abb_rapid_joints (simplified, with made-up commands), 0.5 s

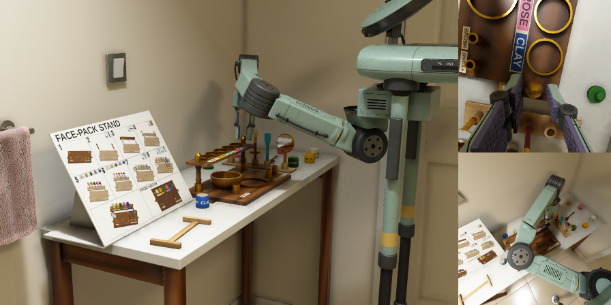R joints -44 112 74 103 68 111 18, 661 -47 942, -3 21 -98, 99 16 1, 29. Torso joints 545. Base. Camera -208 1742 1324, 45 -87 -22, -89 -46 0
MoveAbsJ [-44.3,112.3,74.0,103.2,68.3,110.9,17.8], v10, fine, tool0;
g_MoveTo 29.4;
Set_torso [544.5];
Set_base [0.0,0.0,0.0];

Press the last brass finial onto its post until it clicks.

MoveAbsJ [-50.2,108.2,67.8,104.6,66.4,106.5,19.7], v50, fine, tool0;
Set_base [-0.1,0.2,0.0];
